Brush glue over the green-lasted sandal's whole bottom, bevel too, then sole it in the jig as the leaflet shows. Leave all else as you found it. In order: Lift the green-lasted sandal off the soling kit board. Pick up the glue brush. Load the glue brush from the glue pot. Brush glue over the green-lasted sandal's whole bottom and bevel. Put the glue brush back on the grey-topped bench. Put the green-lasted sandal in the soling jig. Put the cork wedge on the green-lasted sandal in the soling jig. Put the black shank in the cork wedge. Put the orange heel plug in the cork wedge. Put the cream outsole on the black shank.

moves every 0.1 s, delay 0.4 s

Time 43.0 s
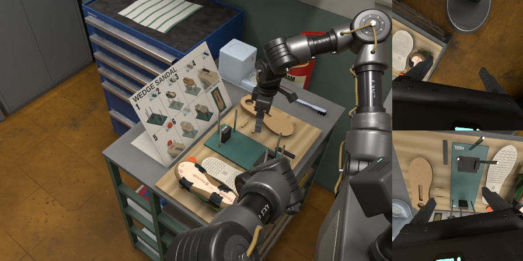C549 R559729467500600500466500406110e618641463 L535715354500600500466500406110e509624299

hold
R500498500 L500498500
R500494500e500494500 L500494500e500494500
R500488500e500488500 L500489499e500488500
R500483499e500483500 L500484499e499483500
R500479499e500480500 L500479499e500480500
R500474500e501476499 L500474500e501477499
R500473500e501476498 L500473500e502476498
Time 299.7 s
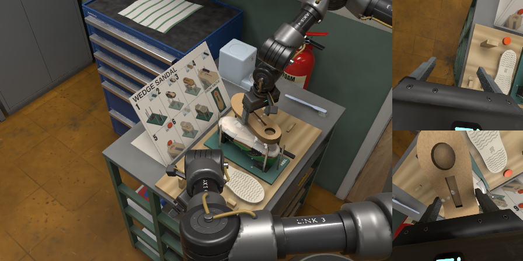C549 R552729465494599509418500443080e596621487 L494737390469592524562500579098e510647317

hold
hold
hold
hold
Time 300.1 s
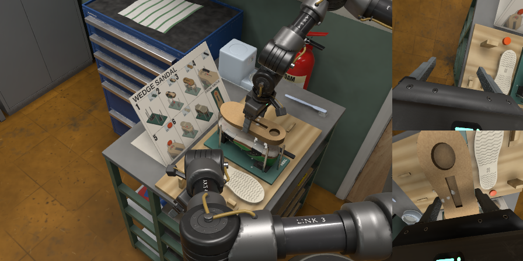C549 R550729461492599507438500422080e594618483 L494737390469592524562500579098e510647317

hold
hold
hold
R500508500
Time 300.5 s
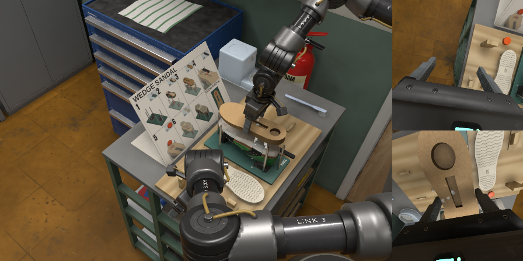C549 R551729461492599506438500421080e594618483 L494737390469592524562500579098e510647317

R499516500e494509494
R499522499e492512492
R499523499500500500500e493514494
R500520500e495513496
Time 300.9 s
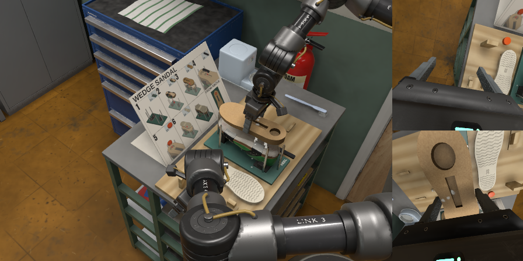C549 R550729461492599506438500421080e594619483 L494737390469592524562500579098e510647317

R500514500e496509496
R500509499
R500507499
R500505499
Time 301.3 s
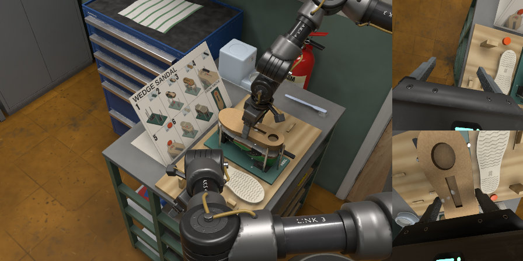C549 R550739461492599506438500421080e591625480 L494737390469592524562500579098e510647317

hold
hold
hold
hold
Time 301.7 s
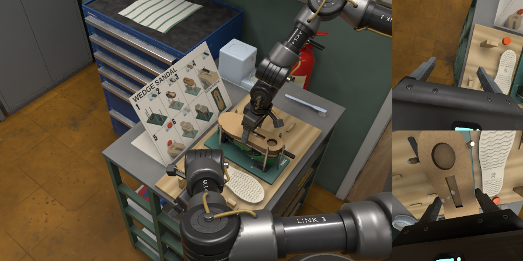C549 R550742461492599506438500421080e590627480 L494737390469592524562500579098e510647317

hold
hold
R500502499500500499514
hold
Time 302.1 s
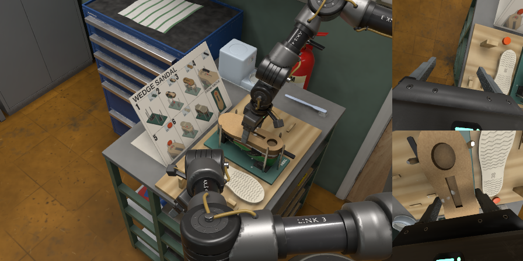C549 R550742461491599506438500422080e590627480 L494737390469592524562500579098e510647317

hold
R500500501
R501494501
R501486501
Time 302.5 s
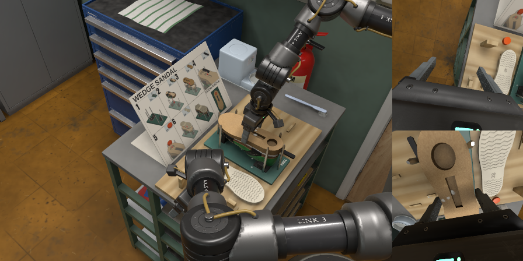C549 R550742461492599506438500421086e590627480 L494737390469592524562500579098e510647317

R501477500500501500500
R503471500500505500500
R507473500499515499500
R513484500498527498500
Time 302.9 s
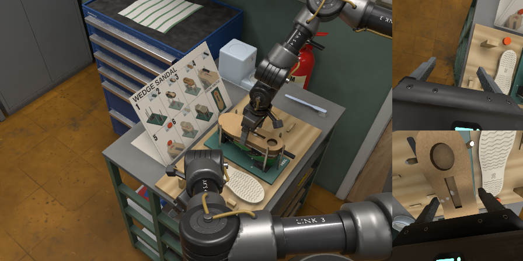C549 R550741461492600506438500421094e591625480 L494737390469592524562500579098e510647317

R517493500497537497460
R519498501497542497460e509513519
R521500501497544497460
R520501501497544497460
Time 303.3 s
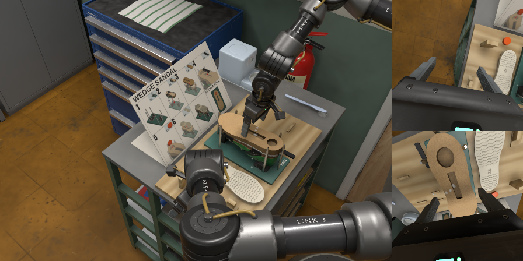C549 R552731461494600506427500432094e594618482 L494737390469592524562500579098e510647317

R520500500497544498466
R520500499496545498500
R519500499496545499500
R518500499496544500500
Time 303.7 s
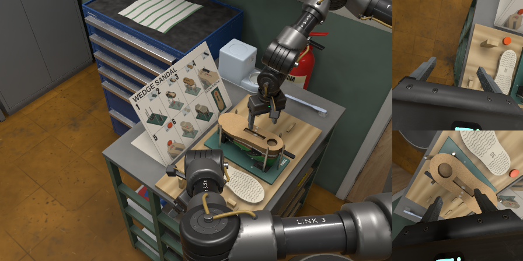C549 R560730461501600503401501486061e598623491 L494737390469592524562500579098e510647317

R518500500496544500500
R518500499496545501500e522508523
R518500499496545502500e521507519
R517501499496545502500
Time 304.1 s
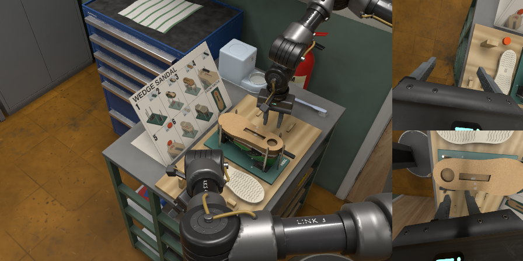C549 R569730461503600496413504550034e605627500 L494737390469592524562500579098e510647317

R517505500496544502500
R517511501497544502500
R516521502497542502500
R515532502498540503500
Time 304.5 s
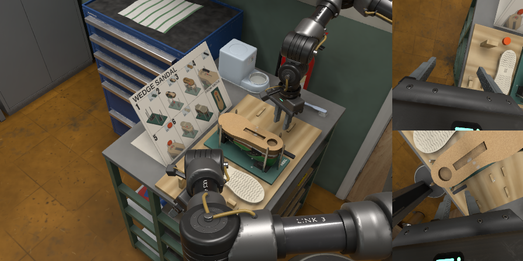C549 R576730461496599490462507592034e614631509 L494737390469592524562500579098e510647317

R513538501499535503500e505534504
R511537501499528503500e503530500
R508529501500519502500e502525499
R505520500500512501500e502518500
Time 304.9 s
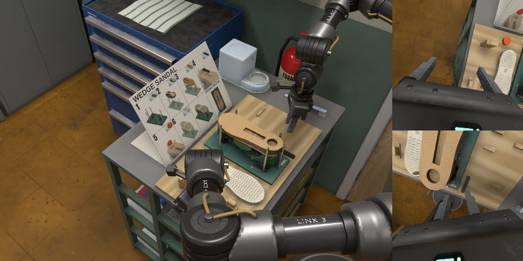C549 R583736461487599491524512596034e620641514 L494737390469592524562500579098e510647317

R502511500500506500500
R501504500500502500500
hold
hold
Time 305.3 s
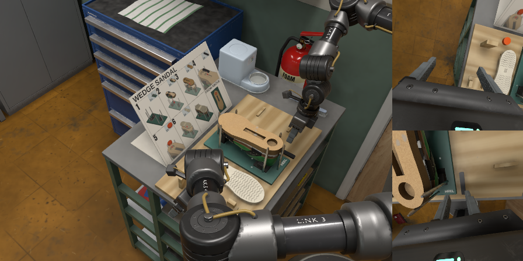C549 R587751462481598496557514581034e621652514 L494737390469592524562500579098e510647317

hold
hold
hold
hold
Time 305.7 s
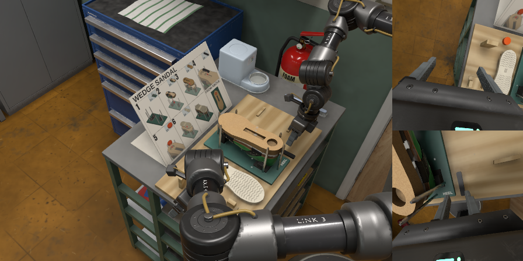C549 R588752462481598497560514579034e621653514 L494737390469592524562500579098e510647317

R500506500502500499490
R500513501505501497500
R500519501507501495500
R499522501507501495500
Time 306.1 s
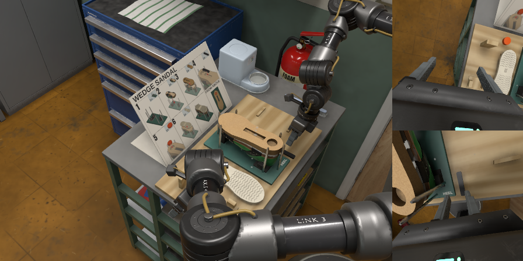C549 R587752462481598497559514579034e621653514 L494737390469592524562500579098e510647317

R500522501505500496500
R500520501503500498500
R501518501502500499500
R501517500
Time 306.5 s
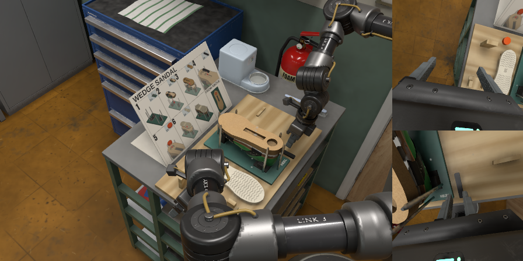C549 R587758462486599504560505579024e614658508 L494737390469592524562500579098e510647317

R500514500
R500510500
R500505500
hold
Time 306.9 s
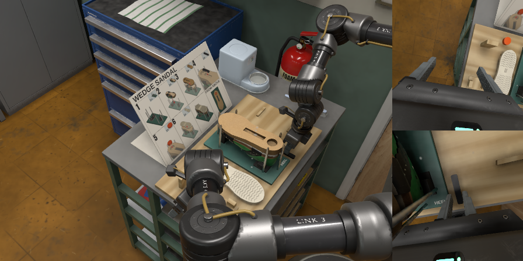C549 R587766463489599508561500579024e612662505 L494737390469592524562500579098e510647317

hold
R500500500500500500476
hold
hold
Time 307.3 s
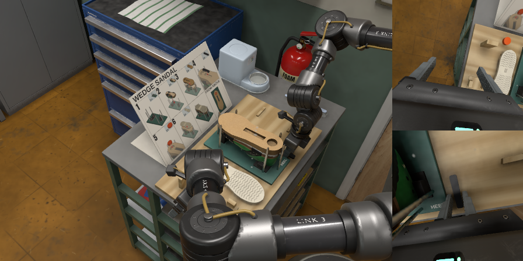C549 R587771463489599509561500579024e613666504 L494737390469592524562500579098e510647317

hold
R500498500
R500491500
R500481500e496483503
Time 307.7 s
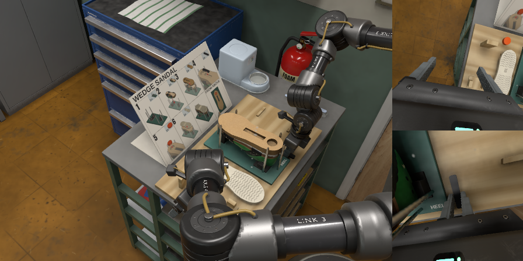C549 R587771463489599509561500579015e613666504 L494737390469592524562500579098e510647317

R501469500
R501461499
R499455500
R497452500499501499500
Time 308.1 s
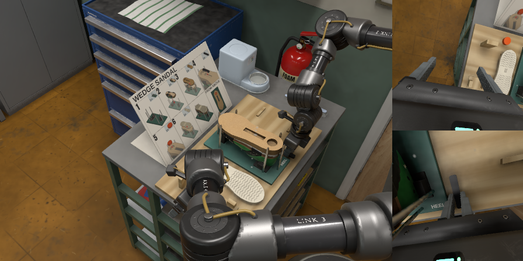C549 R587768463489599509561500579015e612663505 L494737390469592524562500579098e510647317

R495450499e496455501
R491451498499500498500e496457498
R478463497499500498500e492468492
R465478496499501498500
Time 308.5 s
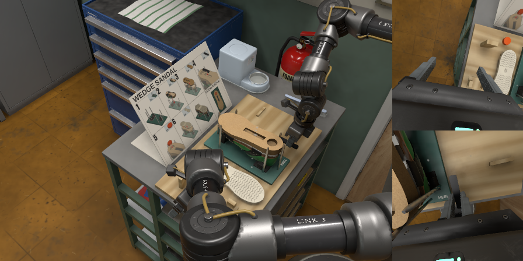C549 R587751462488599508561500579015e611649507 L494737390469592524562500579098e510647317

R456492495499501498500
R454499495499501499500
R458502495499501500500
R463501495499500500500
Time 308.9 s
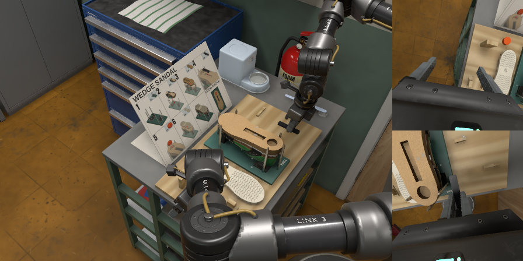C549 R580733462490599507562500579015e608635504 L494737390469592524562500579098e510647317

R473501496499500500500
R482500498
R492500500
hold
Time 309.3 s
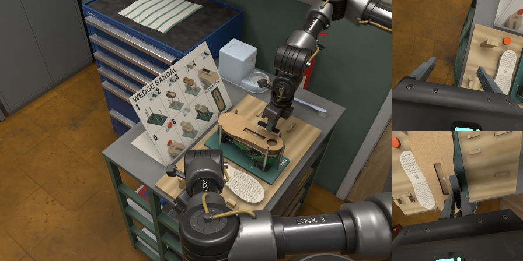C549 R562733459493600506563500578015e600636496 L493737390469592524562500579098e510647317

R500500500
hold
hold
hold
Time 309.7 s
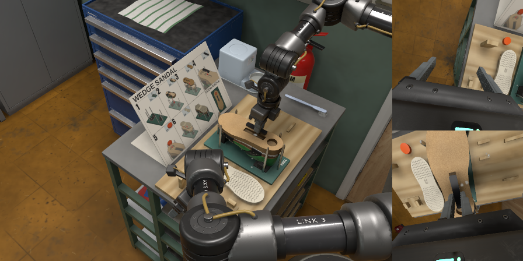C549 R555733459493600505563501578015e598636494 L494737390469592524562500579098e510647317

hold
hold
hold
hold
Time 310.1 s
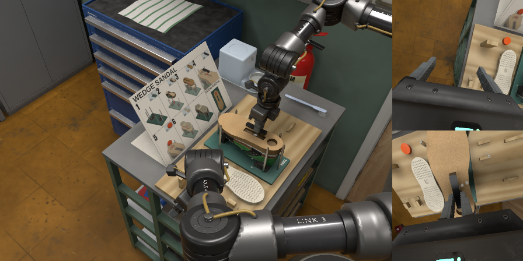C549 R555733458493600505563501578015e598636493 L494737390469592524562500579098e510647317

hold
hold
hold
R499505500
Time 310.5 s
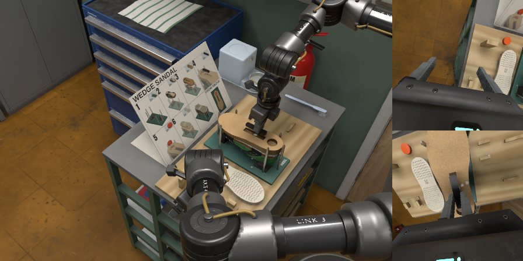C549 R555733458493600505563501578015e598636493 L494737390469592524562500579098e510647317

R498511500499499500500
R498513500
R499511501
R500509500
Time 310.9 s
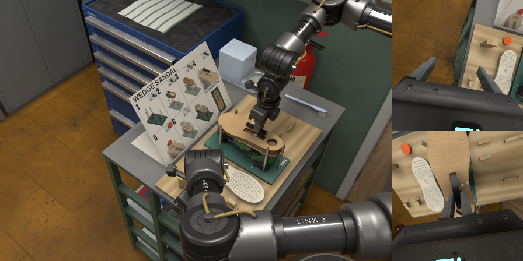C549 R555733458493600505563501578015e598637493 L494737390469592524562500579098e510647317

R500507500
hold
hold
hold
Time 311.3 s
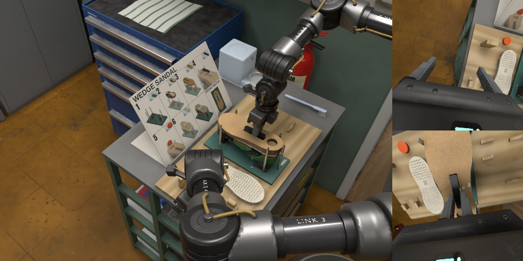C549 R554738459493600504562501578015e598640493 L494737390469592524562500579098e510647317

hold
hold
hold
hold
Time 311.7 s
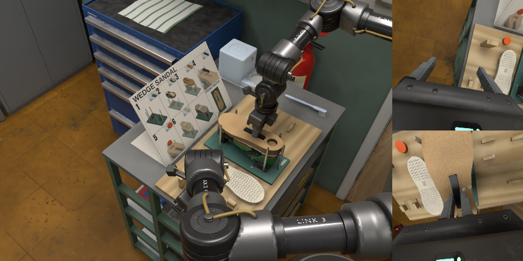C549 R554739459493600504562501578015e598641493 L494737390469592524562500579098e510647317

R501501500500500500510
hold
hold
R500500500
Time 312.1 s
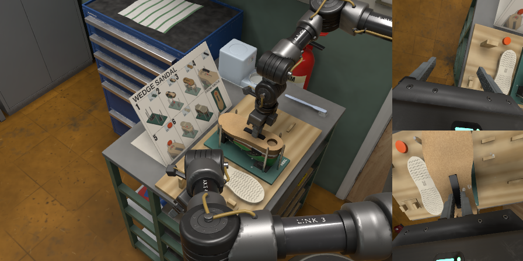C549 R554739459493600504562501578015e598641493 L494737390469592524562500579098e510647317

R500496500
R500489500
R500480499
R500474499e501478500
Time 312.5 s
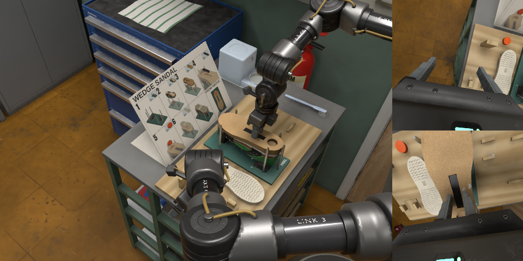C549 R555739459493600504562501578025e598641493 L494737390469592524562500579098e510647317

R500475500
R500481500
R501489500
R500495501
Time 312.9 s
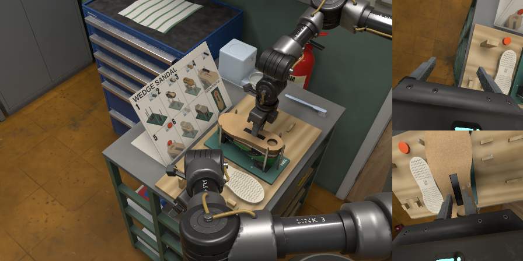C549 R554734458493600504562502578025e598635494 L494737390469592524562500579098e510647317

hold
R500500500
hold
hold
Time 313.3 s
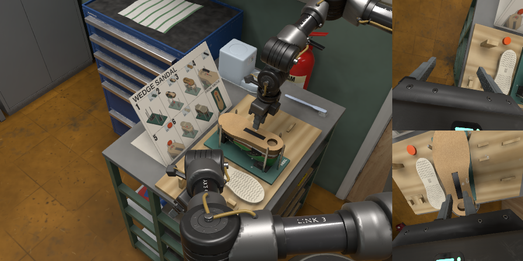C549 R555727458493600504562501578025e599631494 L494737390469592524562500579098e510647317

hold
hold
B501500504
B505500518
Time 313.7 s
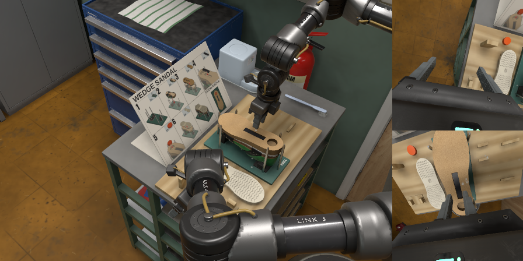C549 R554727459493600504562501578025e599631494 L494737390469592524562500579098e510647317

L500500499 B510500536
R498500498 B514501552
L497502497 B515501559
R497500497 B515501558
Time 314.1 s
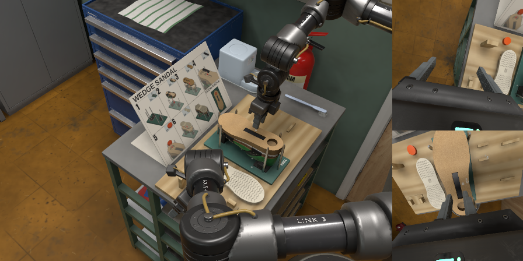C549 R554727458493600504561501579025e595631493 L493737389469592524561500579098e510647315

B514501549
R503499501 B510500536
R503499503500500500500 B505500519
R502500503 L502499503
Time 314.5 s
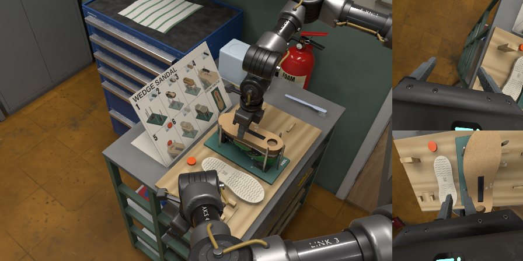C549 R538727446492600503550502587025e576631487 L487737369466592519549500587098e514647299

R502500503 L501499503
hold
hold
hold
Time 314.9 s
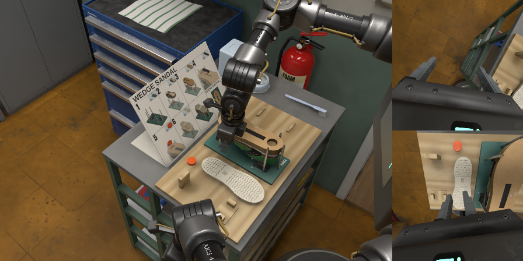C549 R526727434493600502540501592025e559631479 L485737352464592516539500592098e519647286

R492500505500499500527
R483500512501498501500
R470500521501498502500
R461501526501497502500
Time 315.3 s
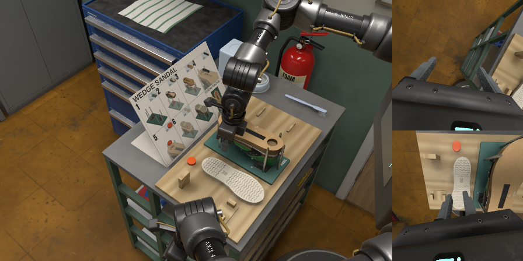C549 R526727434492600502540501592025e560631480 L485737352464592515539500592098e519647286

R458505528501496502500
R461512525501496503500
R469527520501497503500
R478541515501498502500
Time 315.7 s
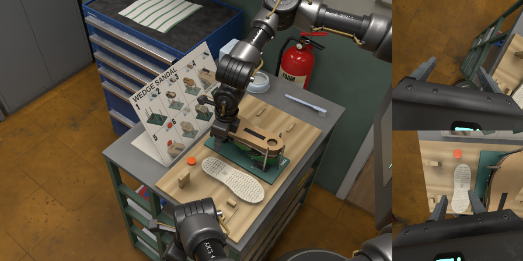C549 R517727441491600503537501593052e559632479 L485737352464592515539500592098e519647286

R487545509
R491542506501499501500
R495530503
R497519501
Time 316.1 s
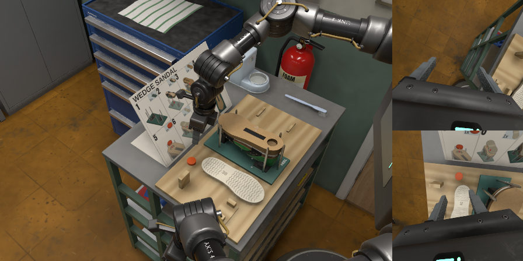C549 R502735450488599504532500595052e557640474 L485737352464592515539500592098e519647286

R499508501
R501503500500500501500
R500500500
hold
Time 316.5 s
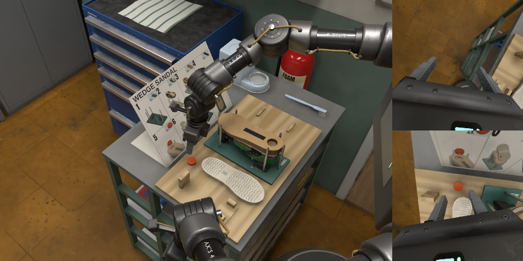C549 R498750452488599504531500595052e556651470 L485737352464592515539500592098e519647286

hold
hold
hold
hold
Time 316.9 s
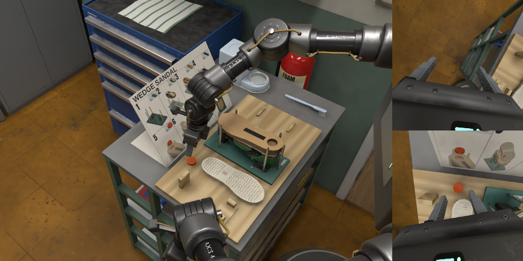C549 R498752453487599504531500595052e556651470 L485737352464592515539500592098e519647286

R500508501
R500517501
R500524500
R500526500
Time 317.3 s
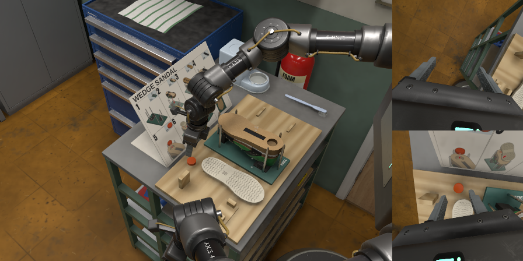C549 R498752452487599504531500595052e556651470 L485737352464592516539500592098e519647286

R500526500
R500523500
R500519500
R500514500
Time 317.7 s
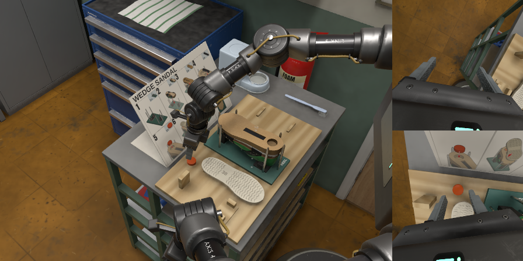C549 R498759453487599504531500595052e557658466 L485737352464592515539500592098e519647286

R500507500
hold
hold
R500500500500500500460
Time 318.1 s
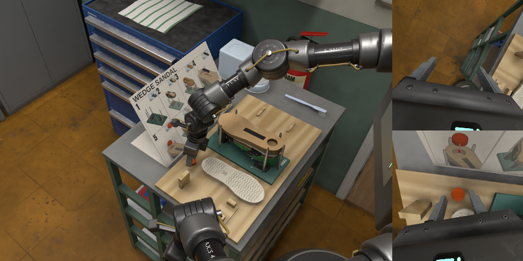C549 R498768453487599504531500595052e557666462 L485737352464592515539500592098e519647286

R500500500500500500460
R500500499500500500460
R500499500500500500467
R500498500
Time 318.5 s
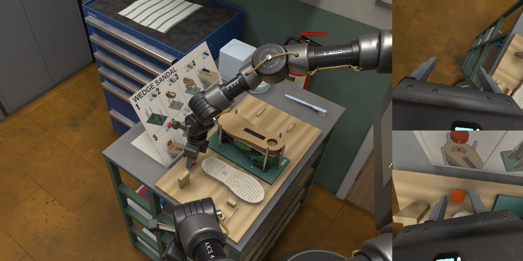C549 R498770453487599504531500595052e557666462 L485737352464592515539500592098e519647286

R500492500
R501484500
R503475500e498476515
R506469500e499470519
